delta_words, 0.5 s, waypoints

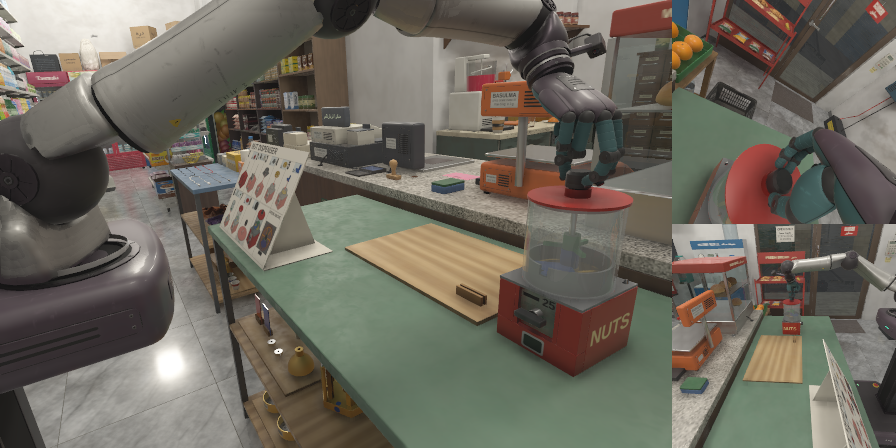R 328 126 535, 0 100 0, 24 0 -97, 29, tips 14 24 124, 24 68 125, 6 68 125, -10 40 59, -22 40 53. Base. Camera 391, -2 31 95, 100 7 0

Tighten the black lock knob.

R left 2 near 1 ccw 67 open 3t500499500i500502500m500501500r500500501l501500501 B500500500
